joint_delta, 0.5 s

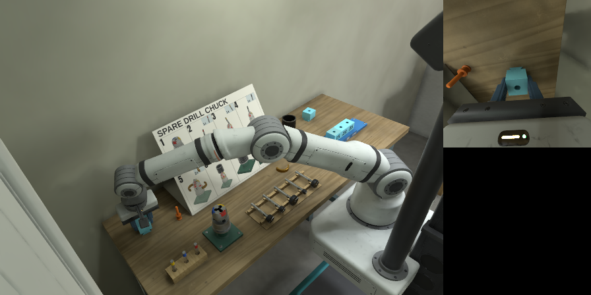R joints -59 56 50 -12 69 -111, 481 609 930, 21 -2 -98, 12 99 0, 39. Torso joints 456. Base. Camera -199 753 1690, 65 -45 -61, -63 -77 -9

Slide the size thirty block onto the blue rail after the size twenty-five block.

R507400599531520529490
